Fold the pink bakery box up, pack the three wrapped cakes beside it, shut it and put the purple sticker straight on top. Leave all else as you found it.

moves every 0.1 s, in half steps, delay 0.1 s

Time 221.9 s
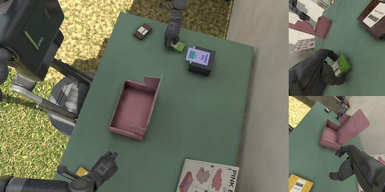C571 R471747260500600500560500580063t515508625i524585625m506586625r490540566l479539560e384690247 L552785425532593481551500586063t515493624i524415625m506413625r490460566l478461559e485707467

Lt500495500i500505500m500505500
Lt500496500i500505500m500505500
Lt500501500i500500501m500505500
Lt500501500m500505500
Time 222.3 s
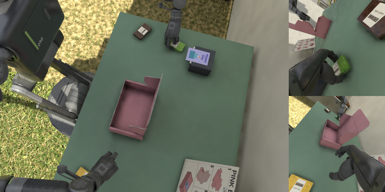C571 R471747260500600500560500580063t515508625i524585625m506586625r490540566l479539560e384690247 L552785425532593481551500586053t515488624i524420625m506419625r490460566l478461559e485707467

Lt500498500i500501500m500501500
Lt500492500i500503500r500500498l501499499
Lr500500497l501499497
Li500503500m500502500
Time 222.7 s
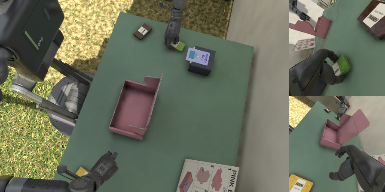C571 R471747260500600500560500580063t515508625i524585625m506586625r490540566l479539560e384690247 L552785425532593481551500586052t515488624i523421625m506421625r490460565l478461559e485707467

Li500504499m500504499r500500497l500500498
L498494502r500500497l500500498
L496482501t500494499e498484516
L492442497500498498500e493464548
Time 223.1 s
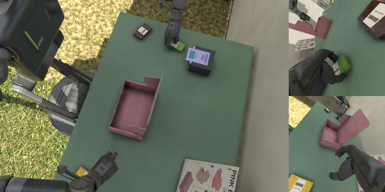C571 R471747260500600500560500580063t515508625i524585625m506586625r490540566l479539560e384690247 L552785425532593481551500586049t515486625i524422625m506422625r490460561l479460556e485707467

L484402488500496500500r500499498l500499499e483448567
L467388480500496500500e476442574
L455390470500496500500e475446564
L449392465500496500500e472448557
